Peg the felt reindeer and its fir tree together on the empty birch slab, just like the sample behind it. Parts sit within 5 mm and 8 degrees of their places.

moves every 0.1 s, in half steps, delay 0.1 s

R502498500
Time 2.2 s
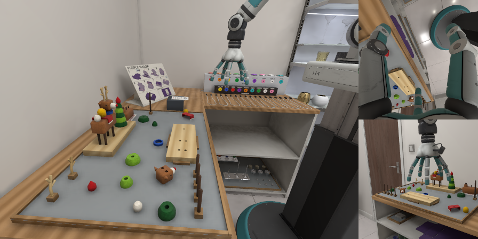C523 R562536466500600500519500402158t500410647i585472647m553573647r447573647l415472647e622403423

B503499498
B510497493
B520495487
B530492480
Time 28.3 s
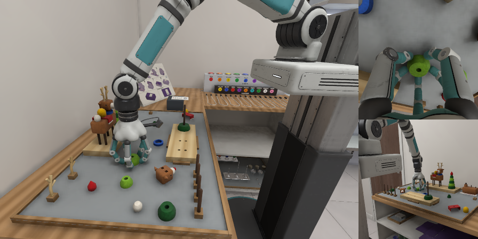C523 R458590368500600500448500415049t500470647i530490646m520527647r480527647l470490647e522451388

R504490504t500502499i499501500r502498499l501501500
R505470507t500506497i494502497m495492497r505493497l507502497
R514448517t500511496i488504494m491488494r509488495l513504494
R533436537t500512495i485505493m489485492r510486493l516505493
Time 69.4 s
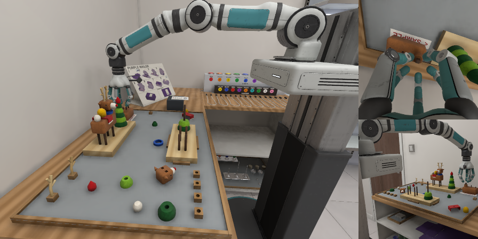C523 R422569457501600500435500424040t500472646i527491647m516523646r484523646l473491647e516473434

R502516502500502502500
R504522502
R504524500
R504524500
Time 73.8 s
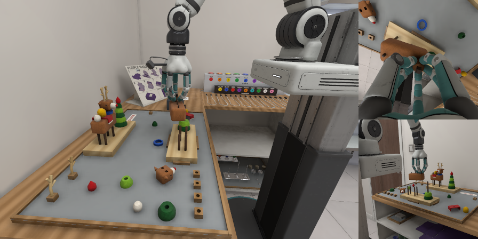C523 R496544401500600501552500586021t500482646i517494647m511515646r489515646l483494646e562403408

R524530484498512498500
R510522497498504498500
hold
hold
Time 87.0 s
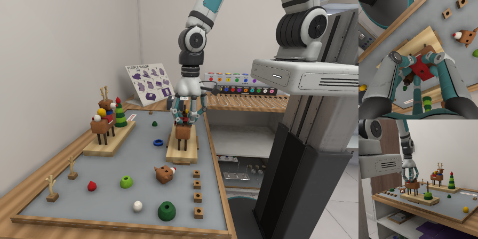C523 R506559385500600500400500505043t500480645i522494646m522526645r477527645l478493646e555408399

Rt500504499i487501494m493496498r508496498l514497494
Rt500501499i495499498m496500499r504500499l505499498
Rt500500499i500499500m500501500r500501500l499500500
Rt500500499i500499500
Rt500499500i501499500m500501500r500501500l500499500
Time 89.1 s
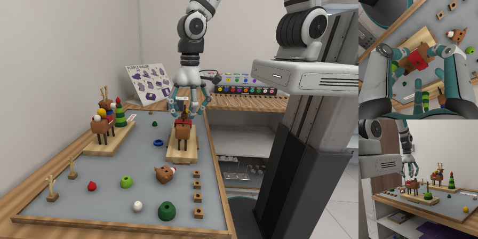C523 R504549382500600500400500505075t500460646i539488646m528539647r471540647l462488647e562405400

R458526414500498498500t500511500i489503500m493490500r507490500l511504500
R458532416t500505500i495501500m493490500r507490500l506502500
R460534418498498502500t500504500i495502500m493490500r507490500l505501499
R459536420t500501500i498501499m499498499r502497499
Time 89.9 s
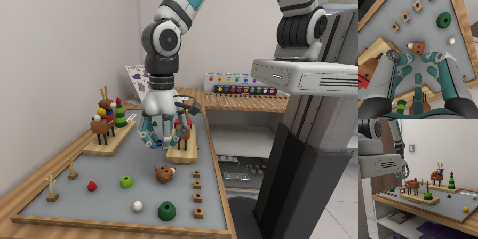C523 R485563343501600501400501504038t500475646i523493646m517523646r483523646l478493646e543426377

R461542422t500503499i497501499m498498499r502497499l502501499
R463546426t500500499i500501500m499499500r501498500l499500501
R470550437500498502500i501500500m499499500r501499500l499500500
R476550452
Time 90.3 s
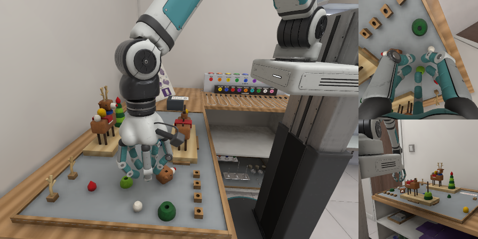C523 R477572328501600500400501503034t500476646i522493646m515521646r485521646l478493646e538438370

R487546473t500500501l499500500
R497538492498500502500
R502522500
hold
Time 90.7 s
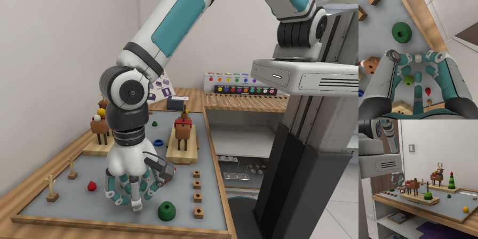C523 R474582321501600501400501502034t500475647i524493647m515520647r485520647l476492646e534450365

hold
hold
hold
R502506502
R502516504t500502500i498500500m499499500r501498500l501500500
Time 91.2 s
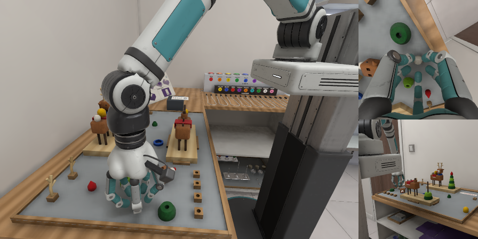C523 R474583321500600500400500502034t500475647i524493647m515520647r485520647l476492646e534450364

R502524504t500503499i497501499m498498499r502497499l502501499
R502524502t500506498i492502497m495493497r505493497l507502497
R504516502t500503500i498501500m499498500r502498500l502501500
R502506500t500504501i497501501m498497501r502497501l502501501
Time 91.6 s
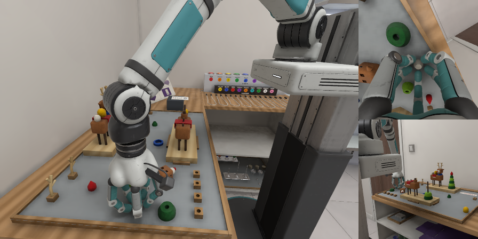C523 R474589321500600500400500502025t500480646i520494645m512517645r488516645l480494645e533454364

Rt500503501l501500502
R502498502t500505500i496501500m498497500r502497500l503501500
Rt500506500i495501500m497496500r503496500l504501500
Rt500501500i495501500m497496500r501499500l505501500
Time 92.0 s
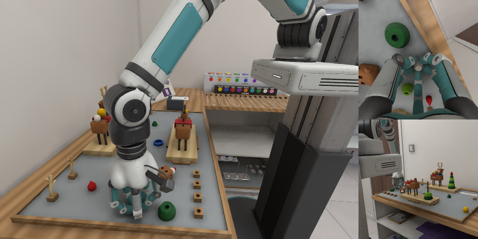C523 R474589321500600500400500502020t500483647i517494646m511515647r489515647l481494646e533455364

Ri495502500m500500499l504501500
R504494502t500504498i498501499m498497498r503496498l501501499
R504476504t500509496i493503495m495493495r506492495l506502496
R507456513t500512494i487504492m491487493r510487492l512504493
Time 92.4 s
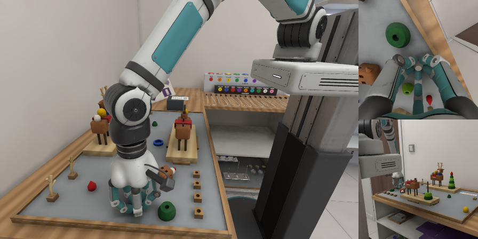C523 R474588321500600500400500502019t500484647i516495648m511515647r489515648l483495647e533454364

R517440534500502500500t500513493i484505490m490485490r511485489l515505491
R529432555500504500500m490486491r511485490l514505492
R537430572500506500500i486504492
R542434582500506500500
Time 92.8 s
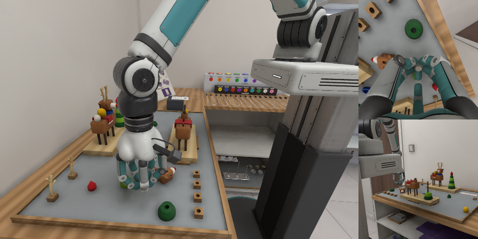C523 R478576329500600500400500504017t500485647i515495646m510514647r489514647l485495646e536442368

R544438587500506500500
R546442589500508498500
R546444589500508498500
R546444589500506500500
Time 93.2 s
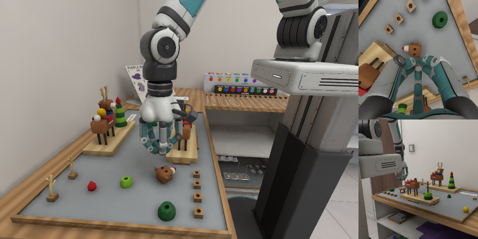C523 R488561350500600499401500510017t500485647i515495646m510514647r489514647l485495646e546420382

R546446591502506500500
R546450591502506498500
R544460587500506498500
R539474578
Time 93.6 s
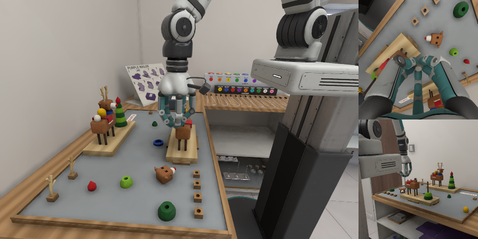C523 R496552367500600499401500514017t500485647i515495646m510514647r489514647l485495646e554411391

R529502555502502500500
R517522532502502500500
R507520513
Rl513506492
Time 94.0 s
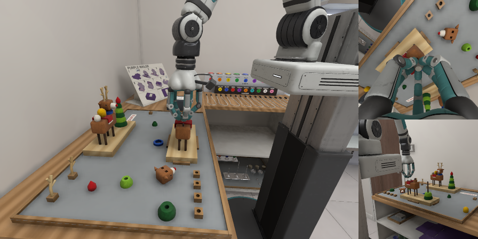C523 R501553377500600499401500516017t500485647i515495646m510514647r489514647l485495646e558407397

hold
hold
hold
R504502502
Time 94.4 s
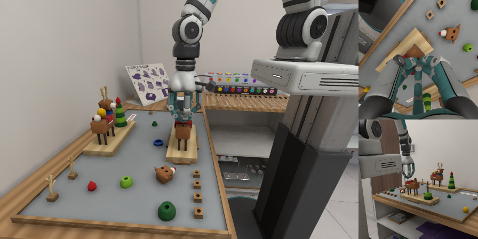C523 R501553377500600500401500516017t500485647i515495646m510514647r489514647l484495646e557408397

R506506503
R504512502
R504514502
R502514500
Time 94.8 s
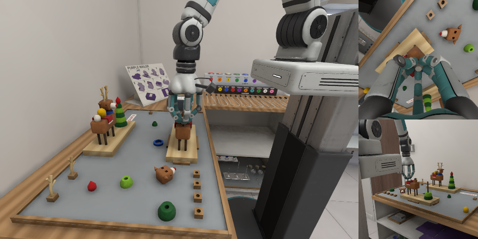C523 R502556377500600500401500516017t500485647i515495646m510514647r489514647l484495646e556408397

R502510500502500500500
hold
R502500502500500500500
hold
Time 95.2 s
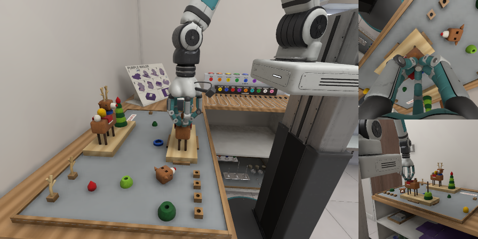C523 R502558377500600501401500516017t500485647i515495646m510514647r489514647l484495646e554410396

hold
Rt500506497i493502496m495493496r506493495l507503496
Rt500499500i499500500m500499500r500499500l501500500
Ri501500500m500501500r500501500l499500500
Rm500501500
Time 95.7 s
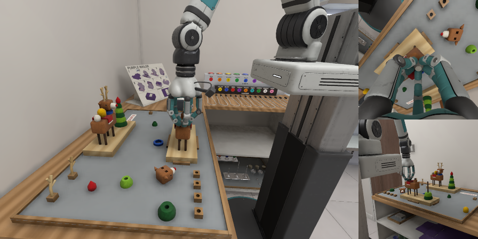C523 R502558377500600500401500516019t500484647i516495647m510515647r489515648l484494646e554410396

Rt500500499i501500499m500501499r500501499l499500499
Rt500499499m501501499r499501499
Rt500495499i505498499m503503499r497503499l495498499
Rt500493500i505498500m504505499r497504499l494498500
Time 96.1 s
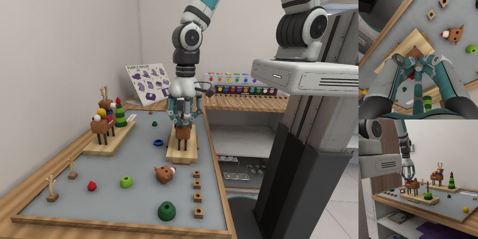C523 R502558377500600500401500516022t500483647i517495646m511516647r488516647l482494646e554410396

Rt500495500m502503500r498503500
Rr500501500l498500501
R504486502t500497500i504499501m501502501r499502500l497499501
R504466502t500494500i506498500m503504500r497504500l495498500
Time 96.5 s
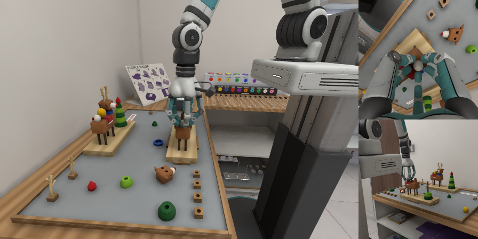C523 R502557377500600500401500516032t500476646i522493646m514520646r486520646l477492646e555409396

R504452520l496499500
R505452553500502500500i504499500
R506466585
R508484605500504500500
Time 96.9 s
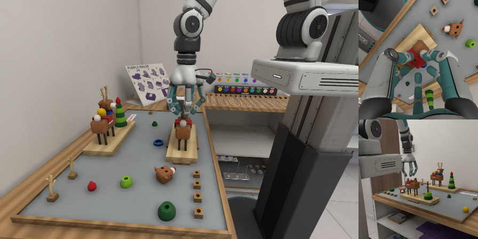C523 R502548384500600500401500517041t500471646i527491646m517523646r483523646l473491646e561405400

R509496611500506500500
R509504613500506500500
R509508613500506500500
R509510613502506500500
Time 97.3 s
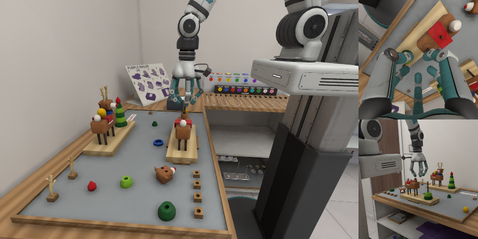C523 R504549411500600499402500521042t500471646i527491646m517523646r483523646l473491646e563403412

R509510615502506500500
R509508615502504500500
R509508613502504500500
R509510613502506500500
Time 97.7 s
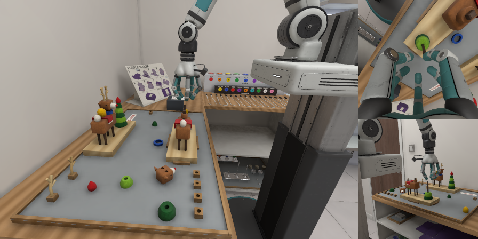C523 R505550432500600499403500524042t500471646i527491646m517523646r483523646l473491646e562404420

R509510613502506500500
R509510615502506500500
R509510613502506500500
R509512613502506500500
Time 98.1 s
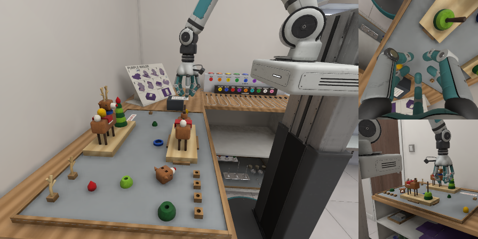C523 R506553456500600499404500529042t500471646i527491646m517523646r483523646l473491646e560406430

R507516613502504500500
R509520611502504500500
R509534599502504500500
R508556581
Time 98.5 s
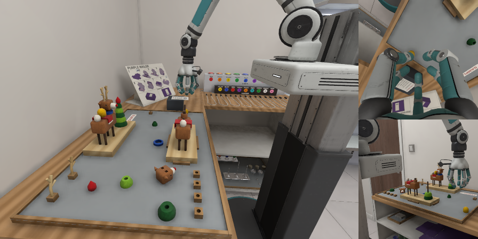C523 R508557480500600499405500532042t500471646i527491646m517523646r483523646l473491646e558412443

R505576553500502500500
R502586522
R502580502
R502562496
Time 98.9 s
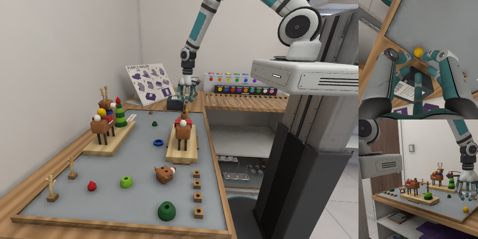C523 R508576490500600499406501533042t500471646i527491646m517523646r483523646l473492646e549426456

R502538496
R502516498
hold
hold
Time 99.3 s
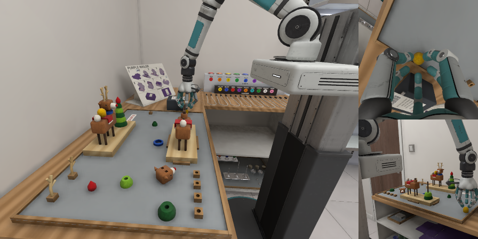C523 R509581490500600499406500533042t500471646i527491646m517523646r483523646l473491646e547430458

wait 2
R500498498
hold
R502498498
hold
R502498498
hold
R502502498502500500500
R500510498
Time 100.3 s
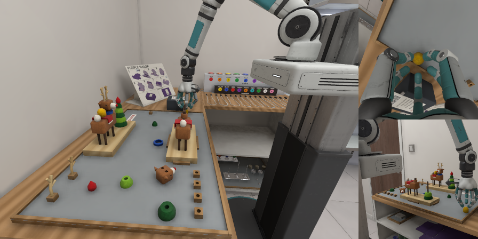C523 R508581490500600500406500533042t500471646i527491646m517523646r483523646l473492646e547430458

R500522498t500502500i498501500m499498500r502498500l502500500
R502530498t500503499i496501499m498496499r503496499l504501499
R502528498t500501500i499500500m500499500r501499500l500500501
R502514500t500503500i497501500m498498500r502498500l502501500
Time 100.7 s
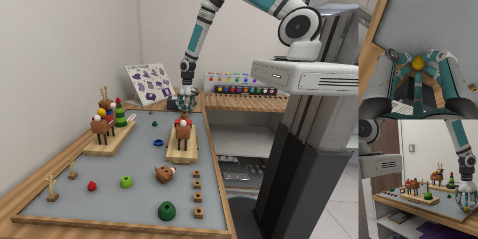C523 R508587489500600500406500533037t500473646i525492646m516521646r485521646l475492646e544434459

R502504498t500503501i497501501m498497501r502497501l503501501
Rt500504500i496501500l504501500
Rt500505500i495501500m497496500r503496500l505501500
Rt500505500i495502500m497496500r503495500l505502500
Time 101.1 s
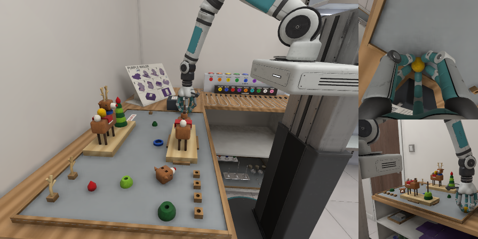C523 R508588489500600500406500533030t500477646i522493647m514518647r487518647l478493647e544434460

Rt500504500i495502500m497496500r503495500l505502500
Rt500501500i499500500m499499500r501498499l501500500
R502486500t500504497i494502496m496495496r505494495l506502496
R502466500t500508495i488504493m492490493r508489492l512504493
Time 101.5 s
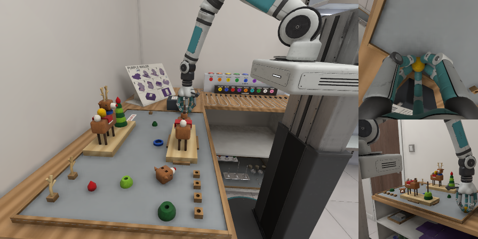C523 R508587489500600500406500533026t500479647i520493647m513517647r488517648l480493647e544434460

R502440500t500511494i485505491m491487491r510486491l515505491
R502416498m491488492r509487492
R502398498
R502390498i486504493
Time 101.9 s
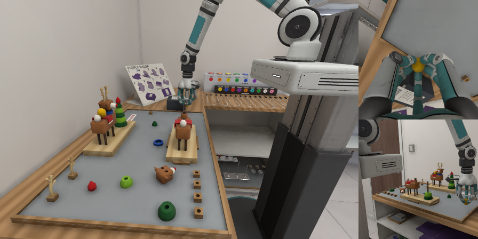C523 R508570489500600500406500533024t500480646i519494646m511516646r488516646l481493646e552422454

R502398482500502500500m492488493r510488492
R498414454500508500500
R495438421500514498500
R493460401500522498500
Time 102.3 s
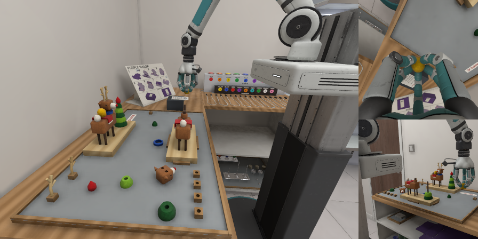C523 R508552480500600501408500538024t500480646i519494646m512516646r488516646l481494646e560410442

R494476391500526500500
R494482389498528500500
R496486389498528500500
R494488389498528500500
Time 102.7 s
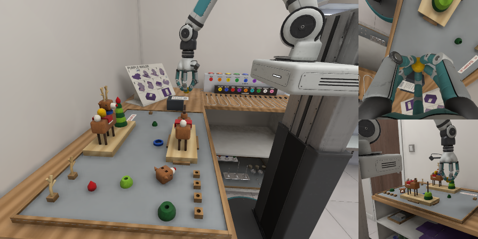C523 R506548459501600501416500554024t500480646i519494646m512516646r489516646l481494646e563406433

R494490389498528502500
R494490389498528502500
R494488389498528500500
R494488389498528500500
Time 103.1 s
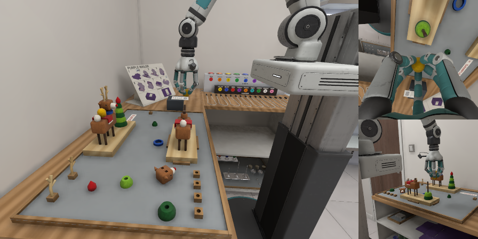C523 R505545432500600501431500572024t500480646i519494646m512516646r489516646l481494646e566402420

R494490389498528500500
R494490389498528500500
R492492389498528500500
R492494389498528502500
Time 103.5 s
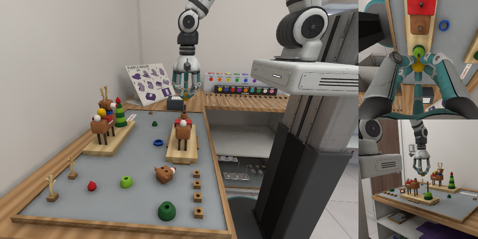C523 R504544411501600501445500584024t500480646i519494646m512516646r489516646l481494646e567401413

R494502393498524502500
R495512403498520500500
R495524427498514500500
R498534460
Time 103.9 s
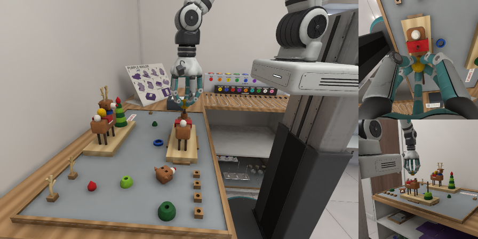C523 R502545389501600501460499592024t500480646i519494646m512516646r489516646l481494646e565402404

R500530484
hold
R502502500
hold
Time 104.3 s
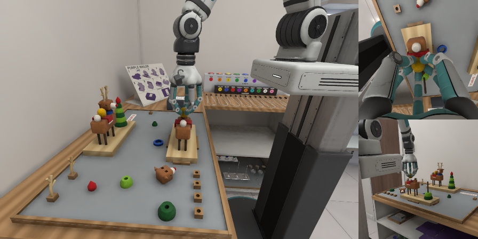C523 R502550385500600500461500592024t500480646i519494646m512516646r489516646l481494646e560405401

hold
hold
R502498504
R501498506
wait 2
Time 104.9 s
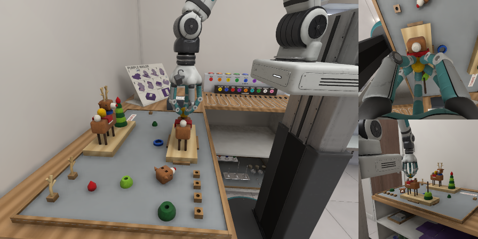C523 R502550385500600500461500592024t500480646i519494646m512516646r489516646l481494646e560405401

hold
R504502502
R504508504
R502512504
R502512502
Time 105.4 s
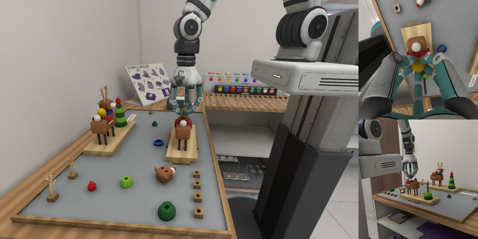C523 R502552386501600500461500592024t500480646i519494646m512516646r489516646l481494646e559406401

R502512502
R502512502
R502508502
hold
